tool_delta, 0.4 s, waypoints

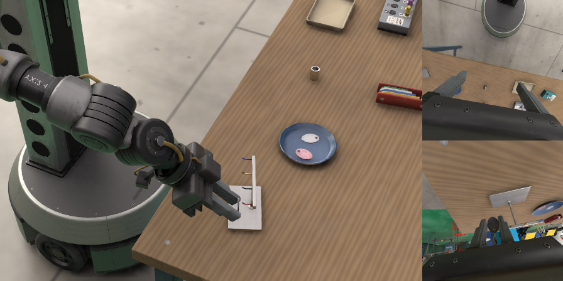R 51 940 737, 68 73 -1, 2 0 100, 24. L 75 744 1230, 0 100 0, 42 0 91, 110. Camera 1013, 1 73 69, 100 -2 0

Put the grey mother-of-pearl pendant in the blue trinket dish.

R496508474502503493497 L500500500
